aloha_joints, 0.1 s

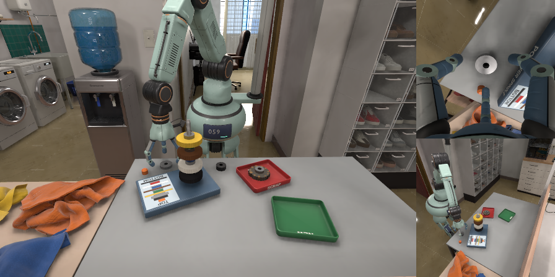R joints 30 29 117 10 26 -50, 356 -216 39, 1 0 -100, 98 20 1, 90, tips 0 -53 146, 46 26 146, -46 27 146. Torso joints 262. Base. Camera 1043 -61 480, -89 1 -46, 1 100 0
[0.515, 0.509, 2.046, 0.174, 0.458, -0.869, 0.63, 0.000, -0.053, 0.146, 0.046, 0.026, 0.146, -0.046, 0.027, 0.146, 0.262, 0.000, 0.000, 0.000]

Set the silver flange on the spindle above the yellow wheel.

[0.511, 0.548, 2.045, 0.187, 0.421, -0.879, 0.47, 0.000, -0.041, 0.146, 0.035, 0.020, 0.146, -0.035, 0.021, 0.146, 0.262, 0.000, 0.000, 0.000]
